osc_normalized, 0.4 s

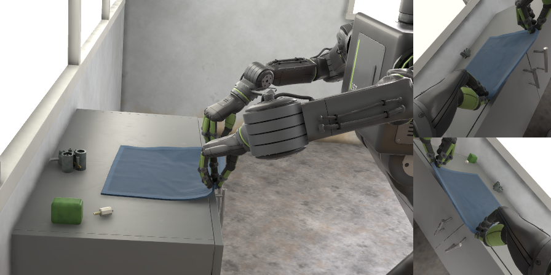R 364 -300 43, 8 4 -100, 91 41 9, 0, tips 18 39 125, 22 55 127, 6 52 125, -13 47 121, -27 49 109. L 386 -48 49, 9 -4 -100, -87 49 -10, 0, tips 13 -36 125, 22 -50 125, 5 -51 127, -13 -47 121, -27 -49 109. Camera 525 1118 594, -9 -93 -35, -99 6 9

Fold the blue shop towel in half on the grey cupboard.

[-0.208, 0.007, -0.088, -0.009, 0.023, -0.003, 1.00, 0.000, 0.000, 0.000, 0.000, 0.000, 0.000, 0.000, 0.000, 0.000, 0.000, 0.000, 0.000, 0.000, 0.000, 0.000, -0.211, 0.007, -0.094, 0.019, 0.028, 0.000, 1.00, 0.000, 0.000, 0.000, 0.000, 0.000, 0.000, 0.000, 0.000, 0.000, 0.000, 0.000, 0.000, 0.000, 0.000, 0.000]
